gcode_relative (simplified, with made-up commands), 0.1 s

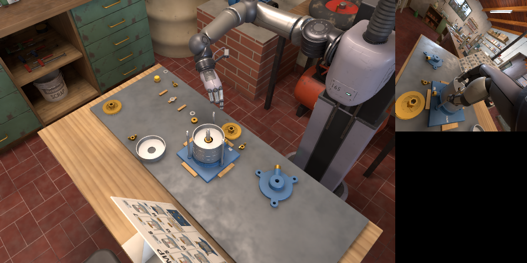R 430 -256 1038, 4 34 -94, 51 80 31, 24, tips 13 12 105, 12 62 106, 5 37 62, -9 34 56. Base. Camera 937 213 1755, -41 -47 -78, -73 68 -3

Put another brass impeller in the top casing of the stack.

G91 G1 X-6.4 Y0.6 Z-6.9 A-0.6 B1.9 C-3.3 S17.2
M100 (thumb) 0.6 5.2 -1.5
M100 (index) 1.1 -7.7 -2.0
M100 (middle) -0.1 0.8 -1.6
M100 (ring) 0.0 0.0 -1.0
